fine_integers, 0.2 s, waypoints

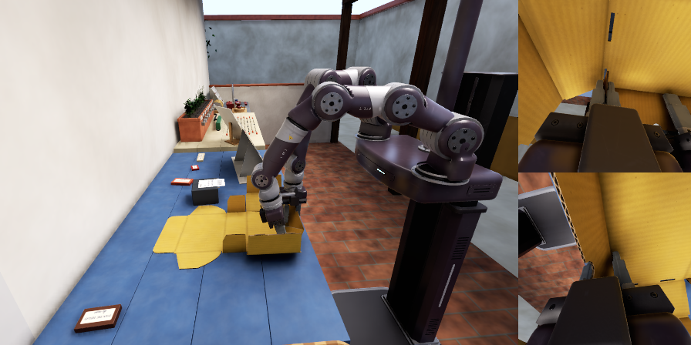R 406 -40 802, 1 1 -100, 100 -1 1, 30. L 460 109 827, -29 5 -96, -10 -99 -3, 7. Base. Camera 582 789 1344, -6 -92 -39, -100 7 -1
40555,-3999,80213,22280,22124,143,3022,46025,10883,82714,-30646,1495,4508,746,0,0,0

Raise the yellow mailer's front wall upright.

40839,-3976,80232,22269,22121,175,112,46098,10776,81577,-30687,1348,4366,0,2,3,0
